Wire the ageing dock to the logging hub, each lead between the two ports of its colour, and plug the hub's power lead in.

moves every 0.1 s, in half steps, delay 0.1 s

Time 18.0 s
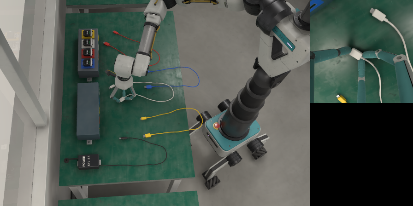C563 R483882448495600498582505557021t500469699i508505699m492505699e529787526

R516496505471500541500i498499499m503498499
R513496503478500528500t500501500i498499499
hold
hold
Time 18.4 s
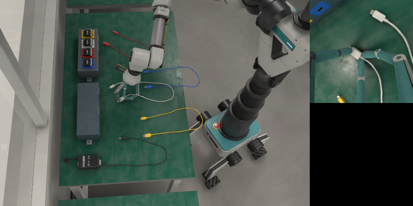C563 R484882448476596484579529554018t500472699i508504699m492504699e536788540

R502496497498498503500
hold
hold
hold
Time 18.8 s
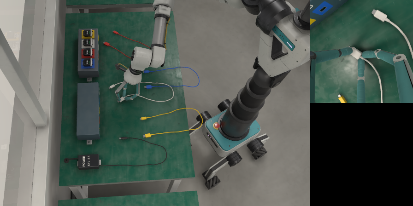C563 R484881448474595482578531554017t500472699i508504699m492504699e537788542

R503498500t500502500i495498499m505498499
Rt500507498i489495496m511495496
Rt500513497i483491493m517491493
Rt500512497i481491492m519491492
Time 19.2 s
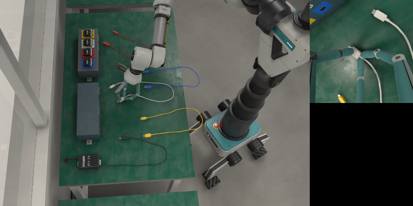C563 R484882448474595482578531554012t500477698i507502698m493502698e537788542

Rt500509498i481492492m519492492
Ri480493492m520493492
Rt500506498
Rt500506499
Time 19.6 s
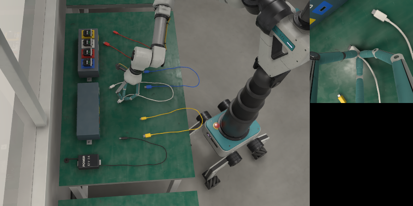C563 R484882448474595482578531554006t500484696i506499698m494499698e537788542

R503496500500502500500m520493492
R503488500500504503500i480493492
R502478501499508504500m520493492
R500466503498514509500
R498458506495522514500
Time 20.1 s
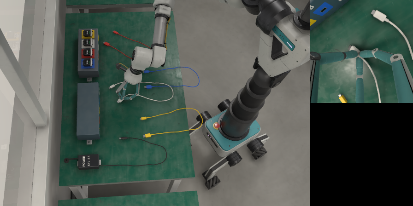C563 R484880448473595483579532553006t500484696i506499699m494499699e537787542

R494456511493528519500
R488458516493534522500
R480468520492538524500
R473478519490540525500i480493492m520493492
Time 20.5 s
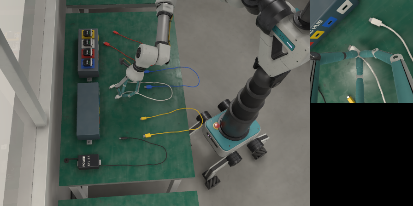C563 R481873450461591485582542538006t500484696i506499699m494499699e539787546

R465494519490542525500
R461506518491540528500
R462518513493536525500t500506499i479493492
R465524509493530522500
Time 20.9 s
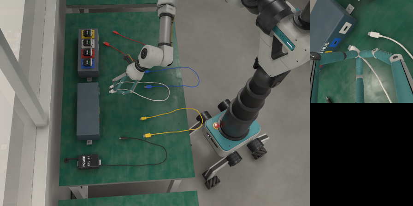C563 R475872453448585490582553520006t500485696i506499699m494499699e540790545

R468526506496522515500m521493492e497524480
R473526502
R480516500499506504500t500506498m522492491
Ri478492491
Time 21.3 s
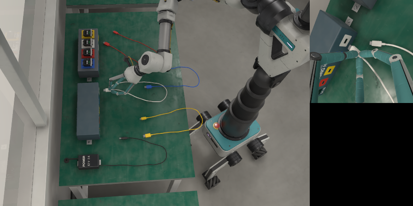C563 R469876455439579495579561507005t500485697i506499700m494499700e540795542

hold
Rt500506499
hold
hold
